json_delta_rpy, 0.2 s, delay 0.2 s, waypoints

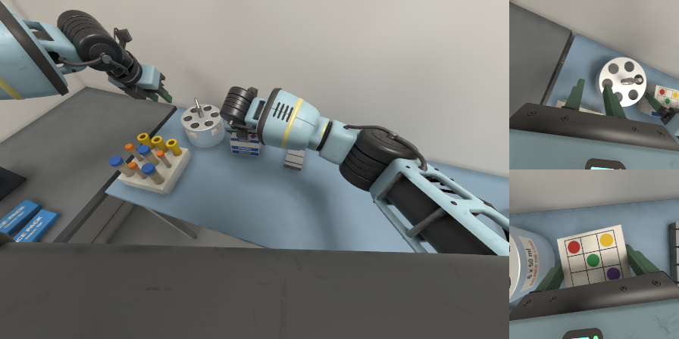R 630 39 55, 48 -6 -88, -11 -99 0, 100. L 647 300 182, 49 -5 -87, -10 -100 0, 35. Base. Head 1 57. Camera 184 2 497, 55 1 -84, 3 -100 0

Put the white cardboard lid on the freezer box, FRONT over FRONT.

{"right": {"position": {"x": 0.3, "y": -0.2, "z": -0.2}, "rotation": {"roll": -0.4, "pitch": 0.0, "yaw": 0.0}, "grip": 1.00}, "left": {"position": {"x": 0.3, "y": 0.8, "z": -0.2}}, "base": {"forward": 0.4, "left": 0.5, "turn_left": 0.0}}
